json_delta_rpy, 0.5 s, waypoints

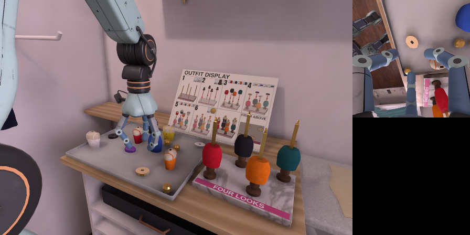R 346 -85 114, -1 -1 -100, 51 -86 0, 52, tips 0 -34 146, 29 17 147, -29 17 146. Base. Camera -143 -244 385, 93 11 -36, 13 -99 3

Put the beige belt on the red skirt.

{"arm": {"position": {"x": -0.7, "y": 2.8, "z": -22.9}, "rotation": {"roll": 0.3, "pitch": -0.3, "yaw": 0.0}, "thumb": {"thumb_x": 0.0, "thumb_y": -0.1, "thumb_z": 0.0}, "index": {"index_x": 0.0, "index_y": 0.1, "index_z": -0.1}, "middle": {"middle_x": 0.0, "middle_y": 0.1, "middle_z": -0.1}}, "base": {"forward": 0.0, "left": -0.1, "turn_left": 0.0}}
